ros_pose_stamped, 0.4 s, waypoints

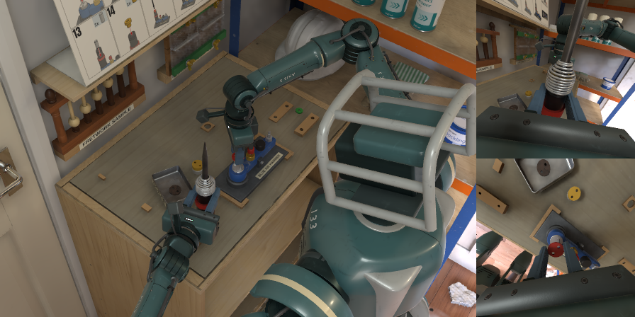R 438 -142 1009, -1 0 -100, 77 -64 -1, 30. L 386 44 1089, 32 -94 -9, -95 -32 0, 35. Base. Camera -99 639 2101, 37 -54 -76, -80 -60 4
right_pose: {position: {x: 0.4377, y: -0.1417, z: 1.0093}, orientation: {x: -0.906, y: -0.424, z: 0.005, w: 0.003}}
right_gripper: {position: 0.0300}
left_pose: {position: {x: 0.3862, y: 0.0438, z: 1.0889}, orientation: {x: 0.601, y: -0.430, z: 0.548, w: 0.392}}
left_gripper: {position: 0.0346}
base: {forward: 0.0000, left: 0.0000, turn_left: 0.000}

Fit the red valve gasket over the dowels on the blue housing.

right_pose: {position: {x: 0.4389, y: -0.1410, z: 0.9989}, orientation: {x: -0.906, y: -0.424, z: 0.005, w: 0.003}}
right_gripper: {position: 0.0221}
left_pose: {position: {x: 0.3858, y: 0.0438, z: 1.0906}, orientation: {x: 0.600, y: -0.430, z: 0.549, w: 0.392}}
left_gripper: {position: 0.0257}
base: {forward: 0.0000, left: 0.0001, turn_left: 0.000}
